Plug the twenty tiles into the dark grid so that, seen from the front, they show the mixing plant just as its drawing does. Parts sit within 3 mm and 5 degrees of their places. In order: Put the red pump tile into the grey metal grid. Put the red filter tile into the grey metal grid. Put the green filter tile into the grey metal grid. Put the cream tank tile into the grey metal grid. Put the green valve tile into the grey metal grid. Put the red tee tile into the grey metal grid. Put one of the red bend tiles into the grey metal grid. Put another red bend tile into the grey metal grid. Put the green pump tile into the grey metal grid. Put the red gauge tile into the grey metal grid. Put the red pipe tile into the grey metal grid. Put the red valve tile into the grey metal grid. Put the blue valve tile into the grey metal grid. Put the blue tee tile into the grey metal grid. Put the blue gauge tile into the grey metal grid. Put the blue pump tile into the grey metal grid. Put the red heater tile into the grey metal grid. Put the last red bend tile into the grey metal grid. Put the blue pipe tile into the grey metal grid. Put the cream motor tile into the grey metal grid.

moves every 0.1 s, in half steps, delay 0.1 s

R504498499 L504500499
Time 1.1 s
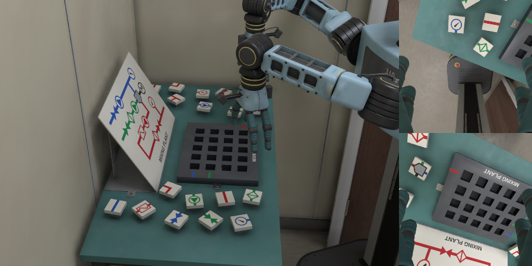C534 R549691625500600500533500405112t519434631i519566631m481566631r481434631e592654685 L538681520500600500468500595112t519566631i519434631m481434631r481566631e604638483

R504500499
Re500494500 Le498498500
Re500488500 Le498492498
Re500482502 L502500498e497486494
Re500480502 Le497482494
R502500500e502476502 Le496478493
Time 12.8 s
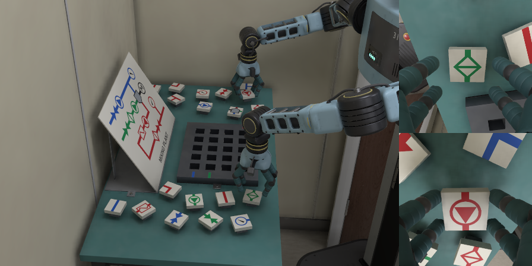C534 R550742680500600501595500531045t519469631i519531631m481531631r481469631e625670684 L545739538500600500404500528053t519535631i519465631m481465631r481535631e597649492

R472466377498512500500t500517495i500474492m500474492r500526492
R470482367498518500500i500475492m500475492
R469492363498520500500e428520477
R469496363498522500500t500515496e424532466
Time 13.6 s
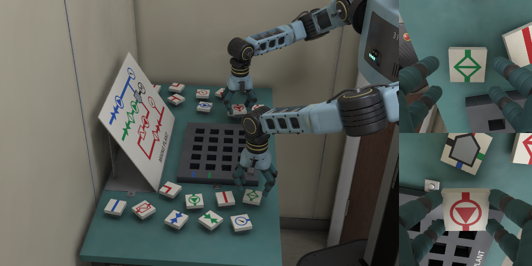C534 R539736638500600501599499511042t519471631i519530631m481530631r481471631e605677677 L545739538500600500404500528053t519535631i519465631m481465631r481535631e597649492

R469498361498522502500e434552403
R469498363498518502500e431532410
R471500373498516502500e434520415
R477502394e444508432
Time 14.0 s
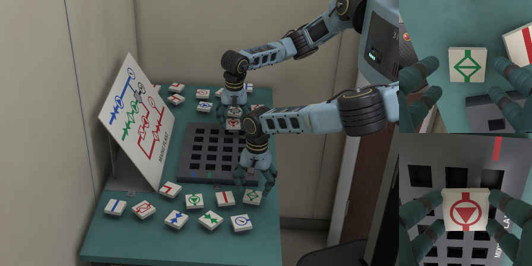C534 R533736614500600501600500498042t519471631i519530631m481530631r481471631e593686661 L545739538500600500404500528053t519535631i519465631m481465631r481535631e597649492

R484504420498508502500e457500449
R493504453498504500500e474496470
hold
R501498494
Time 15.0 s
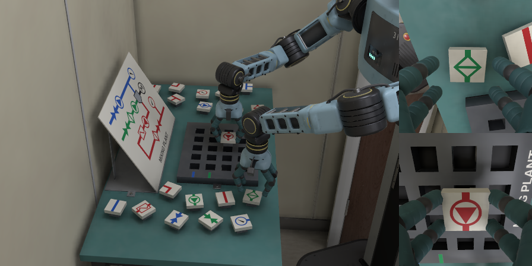C534 R529737598500600500600500492042t519471631i519530631m481530631r481471631e584687651 L545739538500600500404500528053t519535631i519465631m481465631r481535631e597649492

hold
hold
hold
hold
Re511518482
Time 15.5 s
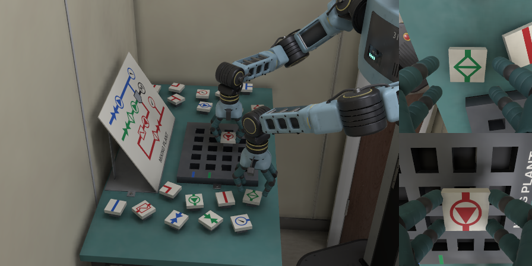C534 R529737598500600500600500492042t519471631i519530631m481530631r481471631e584687652 L545739538500600500404500528053t519535631i519465631m481465631r481535631e597649492

R504498497e525536462
Re534548446
Re539548439
Re530538447
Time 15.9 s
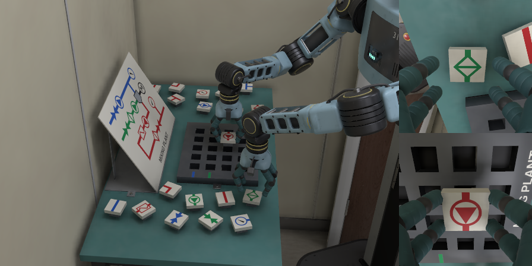C534 R529737598500600499600500492042t519471631i519530631m481530631r481471631e588692647 L545739538500600500404500528053t519535631i519465631m481465631r481535631e597649492

hold
hold
hold
hold
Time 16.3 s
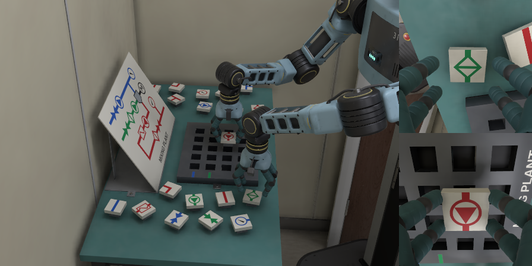C534 R529737598500600500600500492042t519471631i519530631m481530631r481471631e592696641 L545739538500600500404500528053t519535631i519465631m481465631r481535631e597649492

R502514502
R500528502e494492513
R500536502e493490518
R502534502e491490518
R502532500e493490516
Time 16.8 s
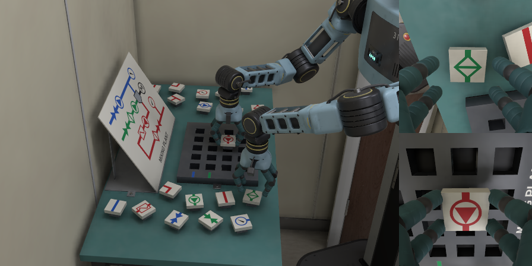C534 R529741598500600500600500492042t519471631i519530631m481530631r481471631e591696642 L545739538500600500404500528053t519535631i519465631m481465631r481535631e597649492

R502536502e491490516
R502536502e494494511
hold
R502526508
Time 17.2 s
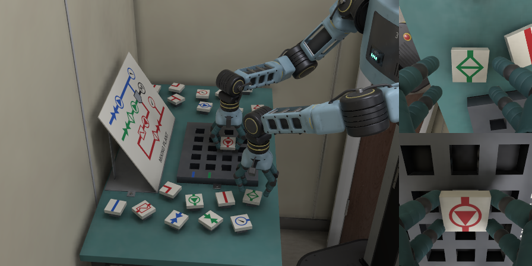C534 R529743597499600500600501492042t519471630i519529630m481529631r481471631e589693645 L546739537500600500404500528053t519535631i519465631m481465631r481535631e597649493

hold
hold
Rt500506499i500488497m500476493r500524493
Rt500503499i500494498m500488497r500513497
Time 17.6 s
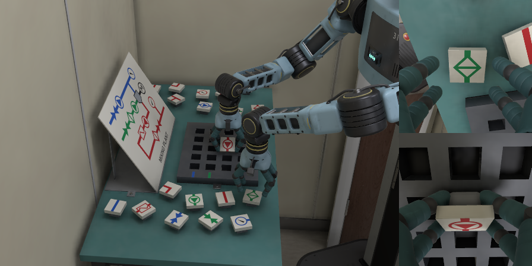C534 R529746598500600500600500492026t519478629i519521629m481529631r481471631e590694645 L545739538500600500404500528053t519535631i519465631m481465631r481535631e596649492

Rt500501500i500501500m500501500r500501500
Rt500498500i500502500m500502500r500498500
Rt500496500i500504500m500504500r500496500
Rt500490501i500509501m500506500r500493500
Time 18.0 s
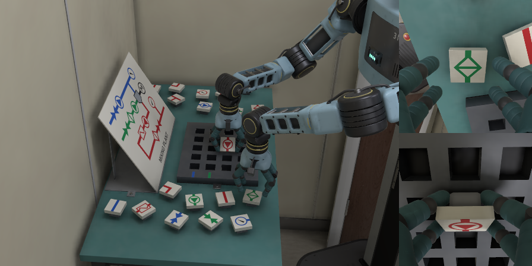C534 R529746598500600500600500492030t519477629i519523629m481532631r481469631e590694645 L545739538500600500404500528053t519535631i519465631m481465631r481535631e597649492

Rt500490501i500511501m500507500r500492500
Rt500493502i500509502m500508501r500492501
Rt500496501r500493500
Rm500505501
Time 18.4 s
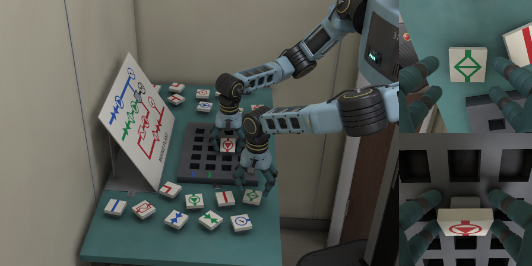C534 R529746598500600500600500492049t519467630i519532630m481536631r481464631e590694645 L545739538500600500404500528053t519535631i519465631m481465631r481535631e597649492

Rm500504500r500495500
R504494499i500501500m500504500r500502500
R504484499r500505500e493492505
R504462499m500498500e483482516
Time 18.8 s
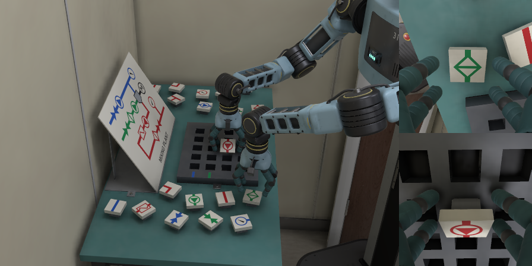C534 R529746598500600500600500492053t519465631i519534631m481540631r481459631e590694645 L545739538500600500404500528053t519535631i519465631m481465631r481535631e597649492

R502436500t500503500i500496500m500495500e471468528
R504436499t500507499i500490499m500488499r500508499e470468526
R502456500t500499500i500501500m500496500r500501500e479476516
R504480499
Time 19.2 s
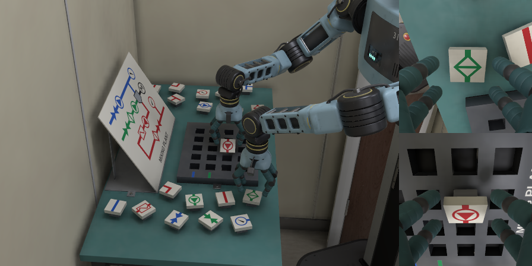C534 R529738598499600500600501492047t519468631i519532631m481536631r481465631e587690650 L545739538500600500404500528053t519535631i519465631m481465631r481535631e597649492

hold
hold
hold
R503506493514500499500e480494483
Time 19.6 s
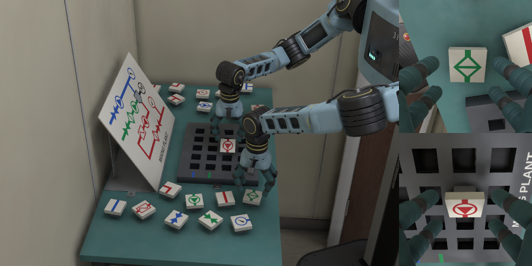C534 R529736598500600500600500492053t519465631i519535631m481534631r481465631e586688651 L545739538500600500404500528053t519535631i519465631m481465631r481535631e597649492

R502512489528500499500e463486468
R501518485538500499500e452482454
R499520484542500498500e450480445
R501522484544500497500e453480436
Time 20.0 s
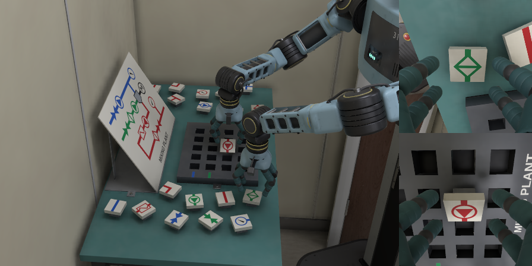C534 R529738597501599516600500492054t519465631i519535631m481535631r481465631e579686644 L545739538500600500404500528053t519535631i519465631m481465631r481535631e597649492

R499520486544500497500e458480429
R502520487538500499500e467482433
R500516488528500499500e475484444
R500512490516500501500e482488463
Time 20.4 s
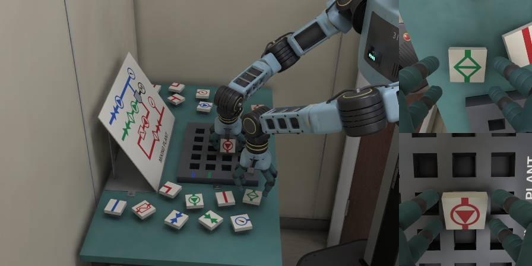C534 R529742596503593538600500492054t519465631i519535631m481535631r481465631e574683636 L545739538500600500404500528053t519535631i519465631m481465631r481535631e597649492

R501508494508500500500e488490478
R502506498
hold
hold
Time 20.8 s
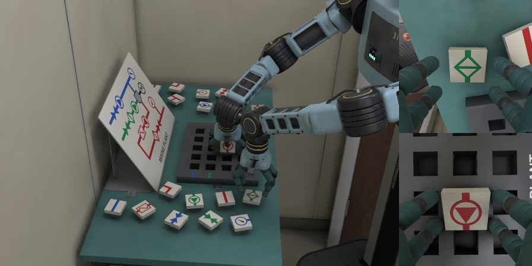C534 R529744595504589545600500492054t519465631i519535631m481535631r481465631e571682631 L545739538500600500404500528053t519535631i519465631m481465631r481535631e597649492

hold
Rt500505500i500495500m500495500r500505500
hold
Rt500505500i500495500
Rt500505500i500495500m500495500r500505500
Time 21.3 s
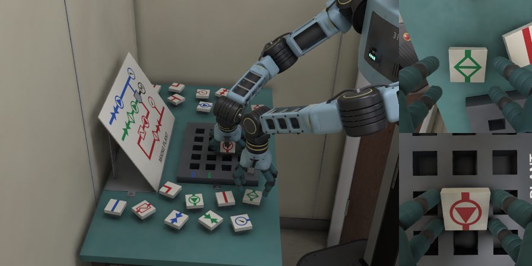C534 R529744594504589545600500492048t519468631i519532631m481533631r481468631e571681631 L545739538500600500404500528053t519535631i519465631m481465631r481535631e597649492

Rt500499500i500500501m500495500r500500501
Rt500500501m500499500
Rt500506499i500490498m500490498r500510498
R502500500t500514497i500480495m500481495r500519495
Rt500518495i500473492m500474492r500527492
Ri500475492
Rt500516496r500525492
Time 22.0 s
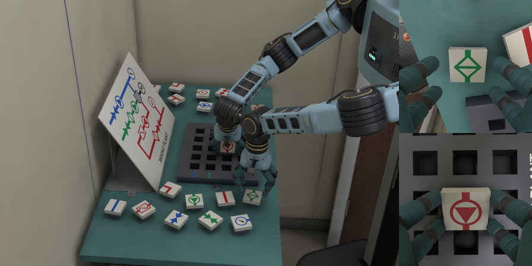C534 R529744594504589545600500492043t519471631i519530631m481530631r481471631e571681631 L545739538500600500404500528053t519535631i519465631m481465631r481535631e597649492

hold
R504496499i500475492e492490502
R504492499e488486502
R502484500498500500500e487484509
R502476502494500501500e491484518
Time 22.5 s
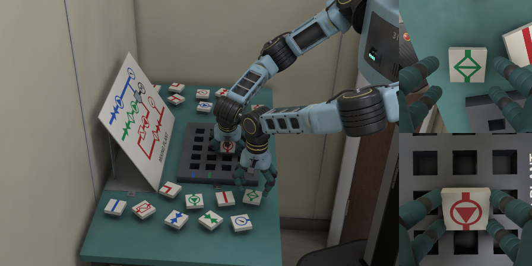C534 R529744594503589545600500492042t519471631i519530631m481530631r481471631e570680632 L545739538500600500404500528053t519535631i519465631m481465631r481535631e597649492

R503472506484500501500e493480536
R504470507472500501500e499480557
R504474511462500501500
R502480512458500502500
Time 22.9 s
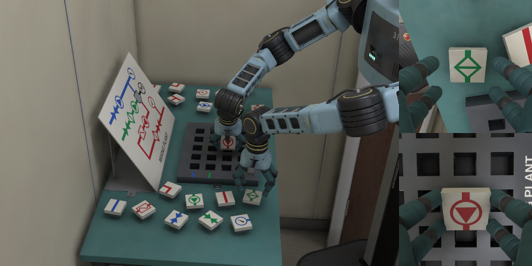C534 R529740595502593538600501492042t519471631i519530631m481530631r481471631e569677638 L545739538500600500404500528053t519535631i519465631m481465631r481535631e597649492

R503486514456500503500
R503494514458500502500
R502500512464500503500
R502506510474500501500
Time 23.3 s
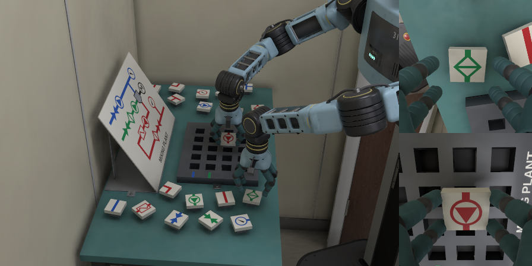C534 R529738597501599510600500492042t519471631i519530631m481530631r481471631e575675654 L545739538500600500404500528053t519535631i519465631m481465631r481535631e597649492

R504506507484500501500
R503504504
R504502501496500501500
hold
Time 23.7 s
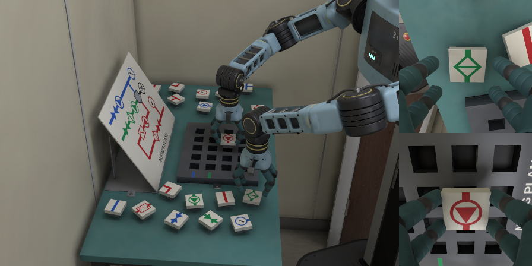C534 R529739598500600501600500492042t519471631i519530631m481530631r481471631e576675657 L545739538500600500404500528053t519535631i519465631m481465631r481535631e597649492

R502498500
hold
hold
Re512526487
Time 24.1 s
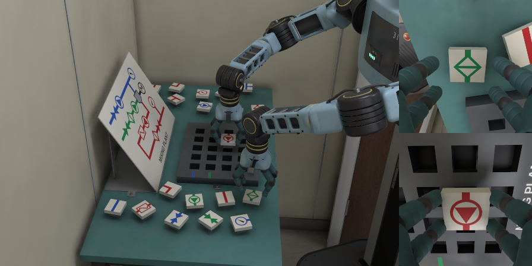C534 R529739598500600500600500492042t519471631i519530631m481530631r481471631e577675658 L545739538500600500404500528053t519535631i519465631m481465631r481535631e597649492

Re528552476
R504500497e542570463
Re548574452
Re550572443
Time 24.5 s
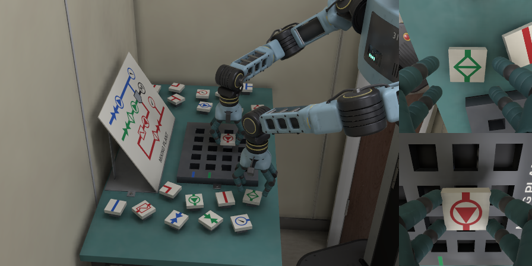C534 R529738597500600499600500493042t519471631i519530631m481530631r481471631e581682655 L545739538500600500404500528053t519535631i519465631m481465631r481535631e597649492

Re552570433
Re552564424
R506502501e543550430
Re527530452
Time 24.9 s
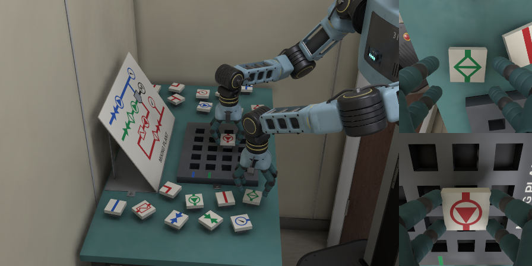C534 R529739598500600499600500492042t519471631i519530631m481530631r481471631e591696642 L545739538500600500404500528053t519535631i519465631m481465631r481535631e597649492

hold
hold
hold
R500502500498500500500
R498506498494500501500e496496509
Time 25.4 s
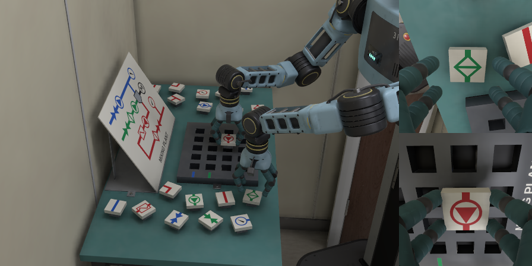C534 R529739598500600500600500492042t519471631i519530631m481530631r481471631e593697639 L545739538500600500404500528053t519535631i519465631m481465631r481535631e597649492

hold
hold
hold
hold
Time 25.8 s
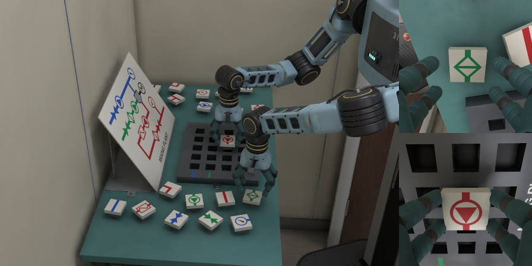C534 R529740598499600497600500492042t519471631i519530631m481530631r481471631e593697640 L545739538500600500404500528053t519535631i519465631m481465631r481535631e597649492

R504500499
R504502499500502500500e493494507
R504510499e492492512
R502520500e492490514
R502528500e492490514
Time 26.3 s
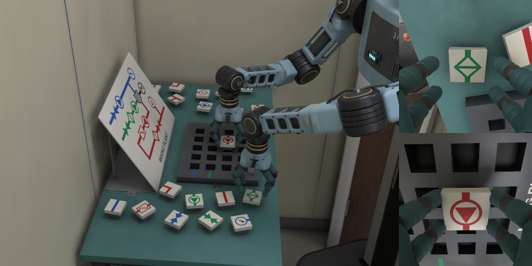C534 R529741597499600497600500491042t519471631i519530631m481530631r481471631e592696641 L545739538500600500404500528053t519535631i519465631m481465631r481535631e597649492

R502530500e491490516
R504522501e492492512
hold
hold
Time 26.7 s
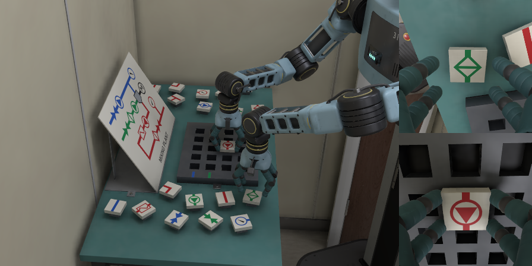C534 R529746597500600497600500491042t519471631i519530631m481530631r481471631e591695644 L545739538500600500404500528053t519535631i519465631m481465631r481535631e597649492

R502500500
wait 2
R502498500t500508498i500487497m500487497r500513497
Rt500499500i500499500m500500499r500501500e491494508
R502496500t500498500i500502500m500502500r500498500
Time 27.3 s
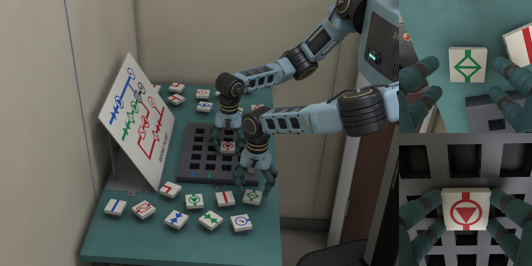C534 R529746597500600497600500491043t519471631i519530631m481531631r481471631e591695644 L545739538500600500404500528053t519535631i519465631m481465631r481535631e597649492

R502492502t500496500i500504500m500504500r500496500e487486515
R505476503r500496500e484480522
R509460515500498500500i500503500e485474536
R525454544500490500500t500498500e504472560
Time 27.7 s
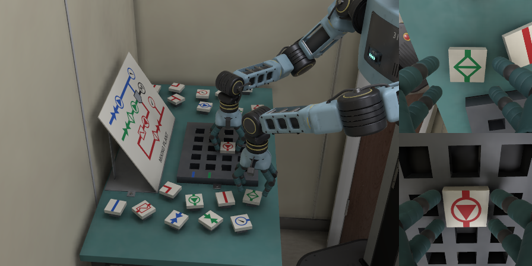C534 R529744598499600497600500491051t519467631i519534631m481534631r481467631e589693647 L545739538500600500404500528053t519535631i519465631m481465631r481535631e597649492

R542458579500476500500i500501500r500498500
R556472611500446500500
R565482632502418502500
R571492641504392501500
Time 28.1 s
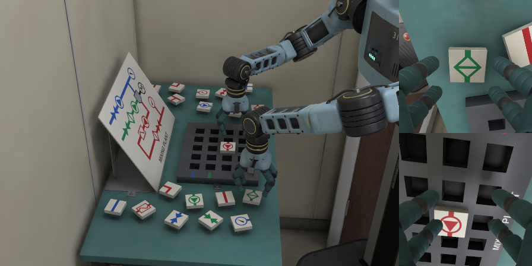C534 R536738612499600497599502511053t519466631i519535631m481535631r481465631e593687661 L545739538500600500404500528053t519535631i519465631m481465631r481535631e597649492

R570494639504376501500e556372621
R566496628504378499500e548362599
R560496610504384499500e552390569
R557498603504390499500e576446542
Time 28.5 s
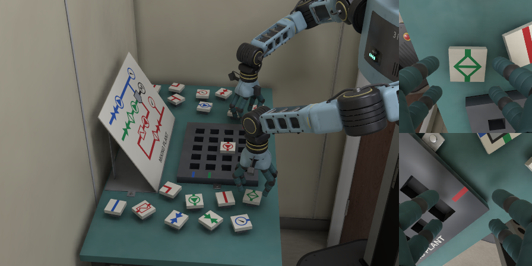C534 R549737638499600498563502577053t519466631i519535631m481535631r481465631e606661686 L545739538500600500404500528053t519535631i519465631m481465631r481535631e597649492

R557500605504390499500e602492523
R554504610504398499500e613520506
R547510595504420499500e595524496
R536516568504448499500e566524491
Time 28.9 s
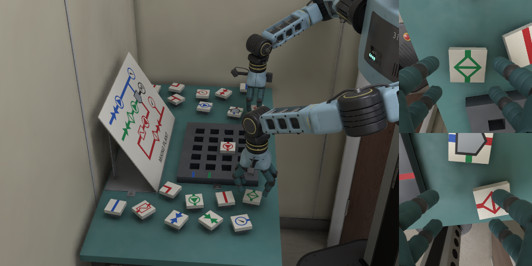C534 R557738653499600498513502599053t519466631i519535631m481535631r481465631e620661689 L545739538500600500404500528053t519535631i519465631m481465631r481535631e597649492

R519512537504474499500e531514494
R509506515e511508496
hold
hold
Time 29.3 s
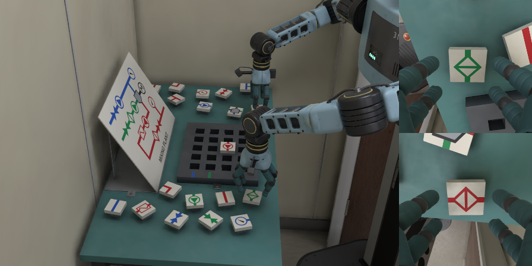C534 R560740659500600500497500600053t519466631i519535631m481535631r481465631e628664687 L545739538500600500404500528053t519535631i519465631m481465631r481535631e597649492

hold
R504510499e501516494
R502524500e504528487
R502532500e502528487
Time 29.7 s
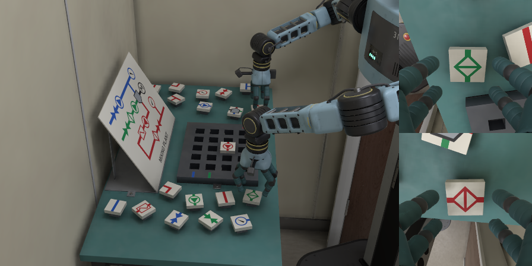C534 R560741660500600500497500600053t519466631i519535631m481535631r481465631e629664687 L545739538500600500404500528053t519535631i519465631m481465631r481535631e597649492

R502532500e498520490
R502528500
R502520500
R502512500
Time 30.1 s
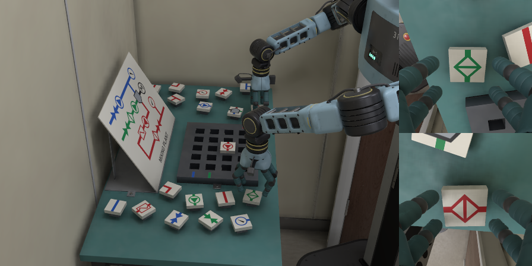C534 R560746660500600500497500600053t519466631i519535631m481535631r481465631e629668685 L545739538500600500404500528053t519535631i519465631m481465631r481535631e597649492

hold
R504500497
hold
hold
